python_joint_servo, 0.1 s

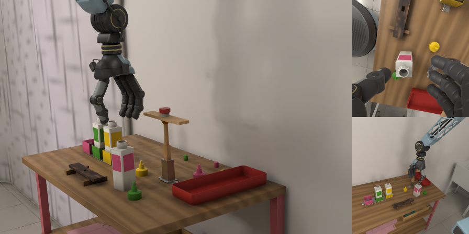R joints -17 30 1 111 -1 39 -1, 643 190 222, 0 0 -100, 94 33 0, 69, tips 0 -47 176, 30 45 178, 0 45 178, -30 45 178. Torso joints 582. Camera 165 -1229 516, 42 88 -21, 90 -44 -5
arm.servo_j([-0.305, 0.531, 0.014, 1.934, -0.014, 0.673, -0.012])
arm.gripper.move(0.069)
arm.move_thumb(0.000, -0.047, 0.176)
arm.move_index(0.030, 0.045, 0.178)
arm.move_middle(0.000, 0.045, 0.178)
arm.move_ring(-0.030, 0.045, 0.178)
torso.move(0.582)

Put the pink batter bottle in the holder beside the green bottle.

arm.servo_j([-0.258, 0.558, 0.016, 1.973, -0.022, 0.614, -0.069])
